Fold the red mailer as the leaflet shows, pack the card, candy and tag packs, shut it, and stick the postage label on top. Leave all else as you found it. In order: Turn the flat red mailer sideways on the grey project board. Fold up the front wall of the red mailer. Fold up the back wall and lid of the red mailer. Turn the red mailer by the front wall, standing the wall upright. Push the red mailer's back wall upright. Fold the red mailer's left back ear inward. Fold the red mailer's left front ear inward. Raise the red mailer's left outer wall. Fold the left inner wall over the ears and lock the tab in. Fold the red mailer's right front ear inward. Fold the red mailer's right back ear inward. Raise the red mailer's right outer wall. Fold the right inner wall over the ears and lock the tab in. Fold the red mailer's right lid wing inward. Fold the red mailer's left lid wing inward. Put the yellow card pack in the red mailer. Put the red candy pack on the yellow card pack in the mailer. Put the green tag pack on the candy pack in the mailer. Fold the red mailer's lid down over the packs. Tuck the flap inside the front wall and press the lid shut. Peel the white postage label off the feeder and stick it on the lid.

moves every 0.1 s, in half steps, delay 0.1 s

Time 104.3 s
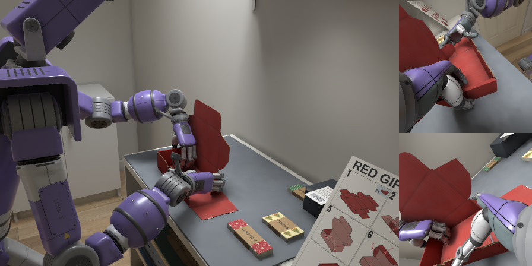C522 R503634498476528593595524517096t509464606i522630607m504631608r487631604e441634397 L487643534481598498446491584042t515482624i521424626m504425625r488424622e414605554

R548494463498492506500t495502501r501500500 L500514500
R550494445500492503500
R550492430503490502500t506499500 L499512502m500498502
R542490417504490501500t510498500 Lm500497502
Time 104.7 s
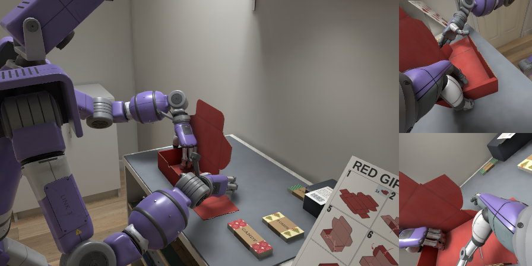C522 R513633488469527591593528523096t506466607i522630607m504631608r488631604e450627388 L487643533482598497446493584042t515483624i521424626m504427624r488425621e414606554

R531484412504492498500 Lr499498501
R522480408502496497500t505498500 L499512502m499496502
R514476412502498497500 Lm499495502r499497501
R509482440 Lm499495503
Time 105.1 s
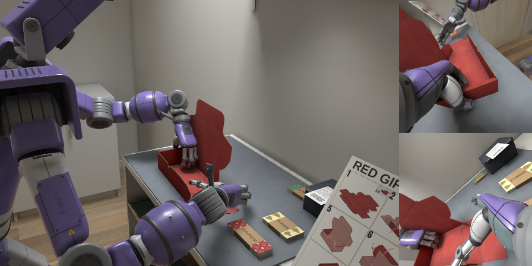C522 R518628468467526591593526527096t515464607i522630607m504631608r488631604e450621376 L487643533482598497446493584042t515483624i521424626m504427624r488425621e414606554

R504494478 Lt499498501m499494503
hold
Lt500497500m499493503r499497501
hold
Lm499492503r499496501
hold
